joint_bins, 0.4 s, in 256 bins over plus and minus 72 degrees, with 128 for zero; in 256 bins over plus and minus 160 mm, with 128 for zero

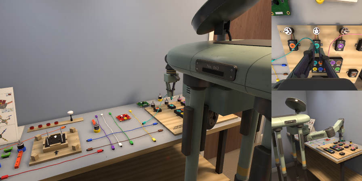R joints 71 104 -78 101 -73 99 -146, 686 -150 108, 0 0 -100, -1 -100 0, 12. Torso joints 592. Base. Camera -332 513 539, 88 -35 -31, -38 -92 -5

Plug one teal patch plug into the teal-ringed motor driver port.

128 127 127 129 127 127 128 15 128 128 128 128
